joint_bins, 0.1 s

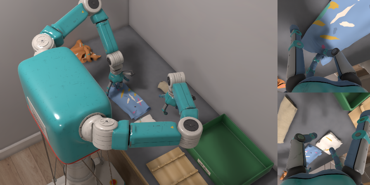R joints 76 49 -71 101 -94 86 66, 458 -175 149, -1 1 -100, -100 -1 1, 50, tips 0 -32 123, 96 0 109, 0 32 123, -95 0 110. L joints 99 43 -124 117 -100 41 14, 360 176 39, 1 -4 -100, 19 -98 4, 0, tips 0 0 119, 80 0 120, 0 -13 120, -75 0 122. Torso joints 433. Base. Camera -270 -937 1484, 37 53 -76, 83 -55 2

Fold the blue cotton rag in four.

128 128 128 128 128 128 128 101 128 128 128 128 128 128 128 128 128 128 128 128 130 128 129 129 130 130 127 0 128 128 128 128 128 128 128 128 128 128 128 128 128 128 128 128
